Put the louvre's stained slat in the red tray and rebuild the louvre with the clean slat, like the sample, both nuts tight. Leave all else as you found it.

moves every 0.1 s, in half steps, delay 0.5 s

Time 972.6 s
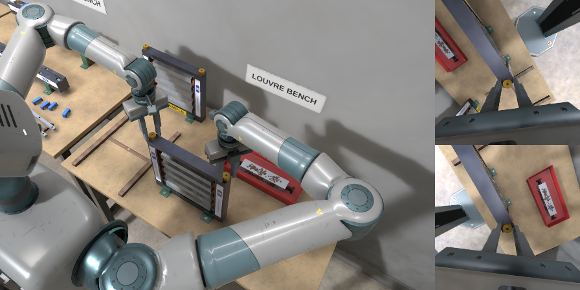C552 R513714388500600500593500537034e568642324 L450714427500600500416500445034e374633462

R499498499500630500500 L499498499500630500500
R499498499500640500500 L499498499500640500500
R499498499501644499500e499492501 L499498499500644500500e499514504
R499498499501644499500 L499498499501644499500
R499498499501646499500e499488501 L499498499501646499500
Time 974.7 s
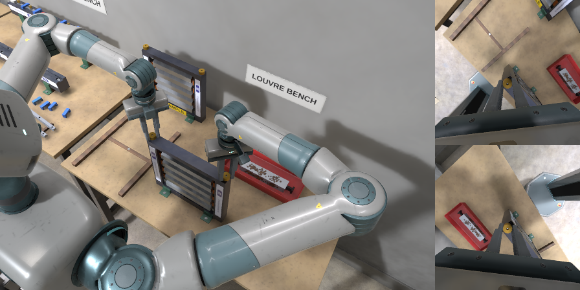C552 R513714388500600500400500498024e567635324 L450714427500600500597500523024e374642464

R498498496500646500500 L499498499500646500500
R498498496500646500500 L499498499500646500500
R497498497500620500500 L499498499500620500500
R497498497500576500500 L499498499500576500500
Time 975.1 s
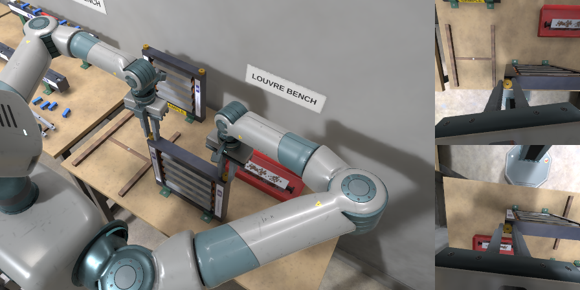C552 R513714388500600500424500565024e567633323 L450714427500600500588500452024e374644464

L499498499500536500500
hold
hold
hold
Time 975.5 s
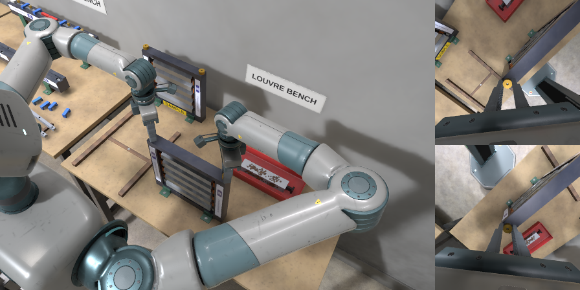C552 R513714388500600500507500600024e567631324 L450714427500600500514500401024e374646464

R497498497500456500510e499500504 L499498499500458500510e500494497
R497498497500412500500 L499498499500414500500
R497498497500378500500 L497498497500378500500
R499498499500364500500e503512503 L497498497500362500500e500490497
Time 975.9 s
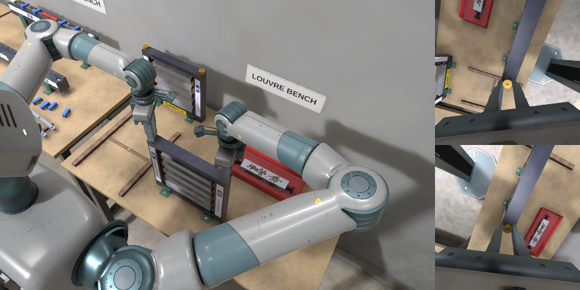C552 R513714388500600500530500595024e567631324 L450714427500600500490500400024e374647464

R499498499500358500500 L499498499500356500500
R499498499500354500500 L499498499500354500500
R499500499500354500500e501512501 L499500499500354500500e503490500
R499500499500354500500 L499500499500356500500
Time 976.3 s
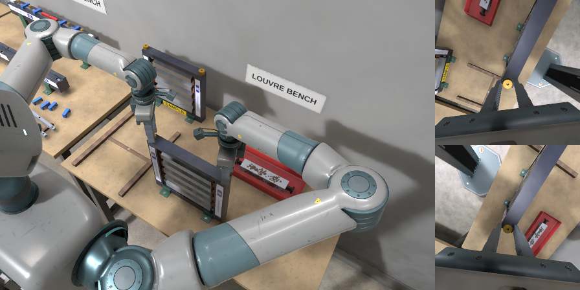C552 R513714387500600500511500599034e567631324 L450714427500600500509500400034e374646464

R499498499500354500500 L499498499500356500500
R499496499500354500500e501510501 L497498497499354499500
R499498499500356500500 L497498497499354499500
R499498499500356500500 L496498499500354500500e499486499
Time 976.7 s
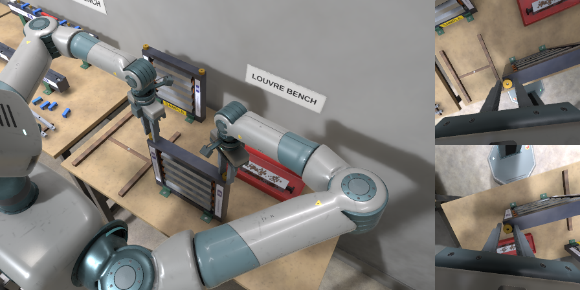C552 R513714387500600500429500570034e567634324 L450714427500600500584500446034e374644464

R499498499500354500500 L499498499500354500500
R499498499500354500500e500508503 L499498499500354500500
R499498499500354500500 L499498499500354500500
R497498500500354500500 L499498499500356500500
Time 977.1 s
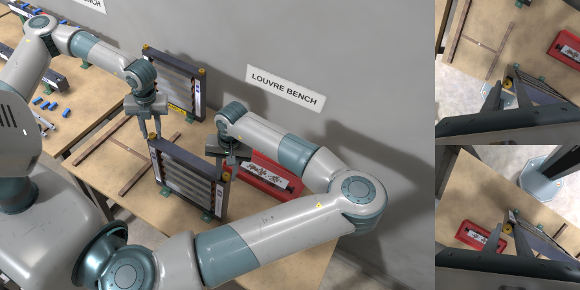C552 R513714387500600500400500505034e567635324 L450714427500600500599500515034e374643464

R496498499500354500500 L499498499500356500500e501488499
R499498499500354500500 L499498499500354500500
R499498499500356500500e501506501 L499498499500354500500
R499498499500356500500 L499498499500354500500
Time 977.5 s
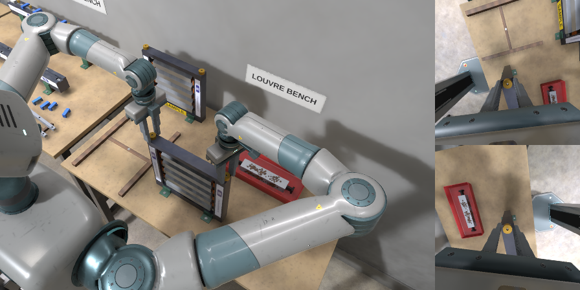C552 R513714387500600500429500429034e568637323 L450714427500600500555500584034e374640463

R499498499500354500500 L499498499500354500500
R497500497499354499500 L496500499500354500500e504484496
R497500497500354500500 L496498499500354500500
R499498499500354500500e499506504 L497498497501356501500
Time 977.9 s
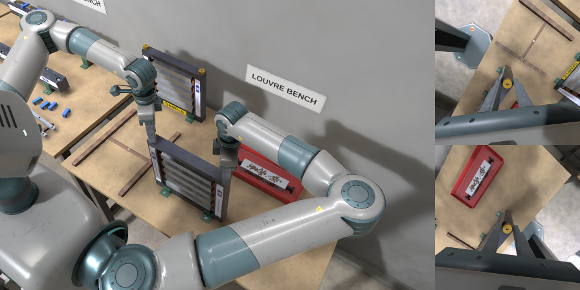C552 R513714387500600500515500401034e568639323 L450714427500600500465500594034e374638463

R499498499500354500500 L499498499500356500500
R499498499501362499500 L500498497500362500500
R499498499501402499500 L499498499500400500500
R499498499500446500500
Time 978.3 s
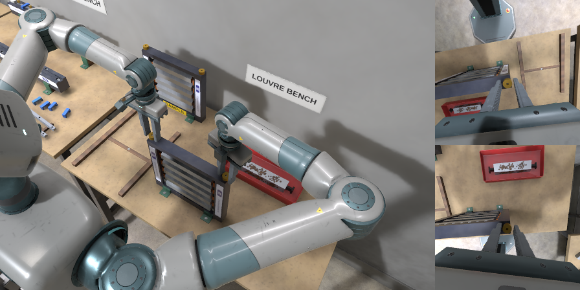C552 R513714387500600500577500436034e568640324 L450714427500600499411500546034e373637463

hold
L499498499500494500500
hold
hold
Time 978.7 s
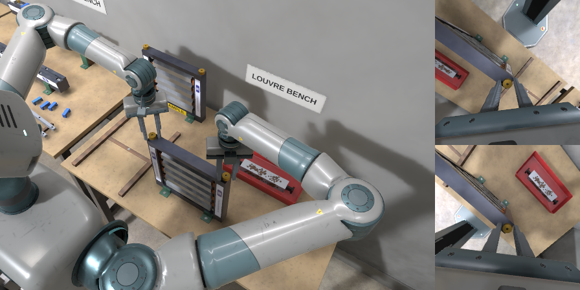C552 R513714387500600500599500514034e568642324 L450714427500600500406500467034e374634462

hold
R496498499501514499466 L497500497500514500466
R496498499501532499500e497496506 L497500497500534500500
R499498499500570500500 L499500499500572500500
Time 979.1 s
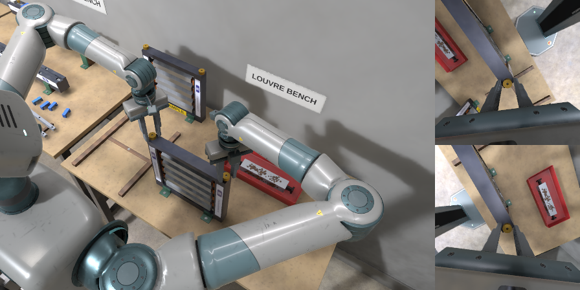C552 R513714387500600500593500537034e569642324 L450714427500600500416500445034e374633462

R499498499501606499500e497490503 L499500499500606500500e500508503
R499498499501630499500 L499500499500630500500
R499498499501640499500 L499500499500640500500
R499498499500644500500e497490503 L499500499500644500500
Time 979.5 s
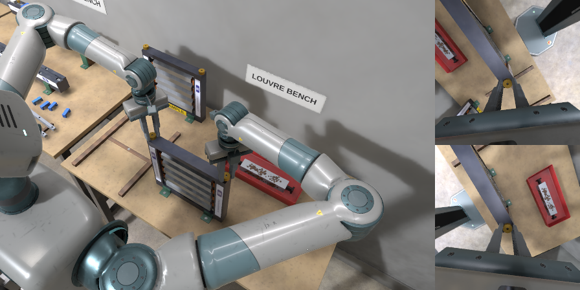C552 R513714387500600500594500533024e569642324 L450714427500600500414500448025e374633462

R500498500500646500500 L499500499500644500500
R500498500500646500500 L499500499500646500500e500514503
R501498499500646500500 L499500499500646500500
R501498499500646500500e496492504 L499500499500646500500
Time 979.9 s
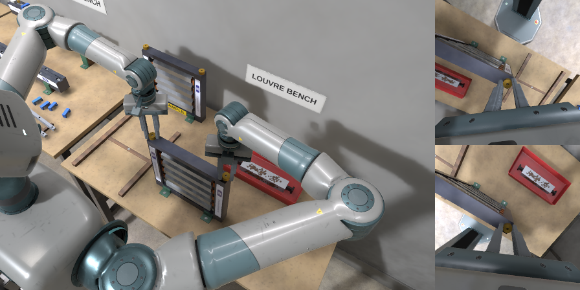C552 R513714387500600500597500475024e568641324 L450714427500600500400500505025e374634463

R501498499500646500500 L497500500500646500500
R500498497500646500500e496488504 L497500500500646500500
R500498497500646500500 L497500500500646500500
R500498497500646500500 L497500500500646500500e499510501
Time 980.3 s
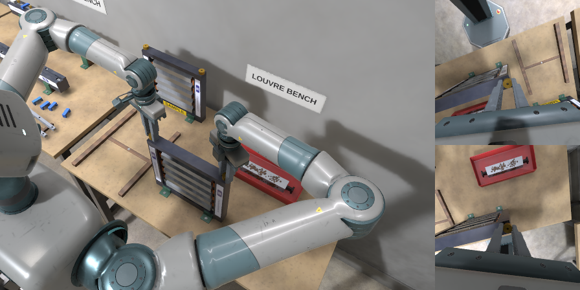C552 R512714388500600500547500412024e568640324 L450714427500600500436500577025e374637463

R501498496500646500500 L497500500500644500500
R501498496500646500500e497488500 L497500500500644500500
R501498496500646500500 L497500500500646500500
R500498494500646500500 L497500500500646500500
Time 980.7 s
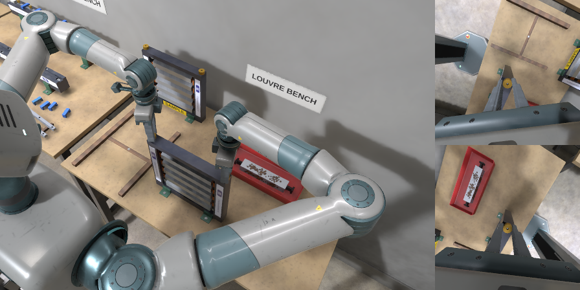C552 R512714388500600500466500406024e568638324 L450714427500600500514500599025e374639463

R500498494500646500500e497488503 L497500500500646500500e499514499
R498498496500646500500 L499500499500646500500
R498498496500646500500 L499500499500646500500
R498498496500646500500e496490504 L499500499500646500500
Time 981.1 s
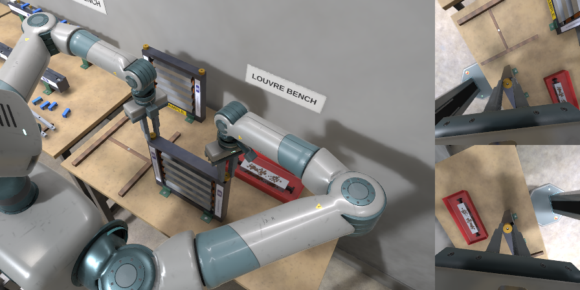C552 R513714388500600500404500472024e568636324 L450714427500600500588500547025e374642464

R498498496500640500500 L499500499500640500500
R498498496500602500500 L499500499500602500500
R497498497500560500500 L499500499500560500500
hold
